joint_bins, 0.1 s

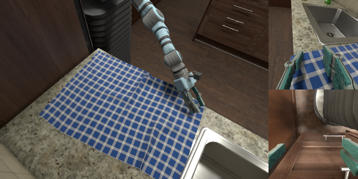R joints -16 13 125 13 -108 8, 223 -253 737, 0 0 -100, 0 100 0, 120. L joints 27 63 35 16 -33 -125, 339 850 945, 30 81 -50, 95 -25 17, 48. Torso joints 331. Camera 747 768 1527, -46 -28 -85, -57 82 3

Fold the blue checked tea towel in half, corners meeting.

128 128 128 128 128 128 255 130 127 125 127 131 127 103 128
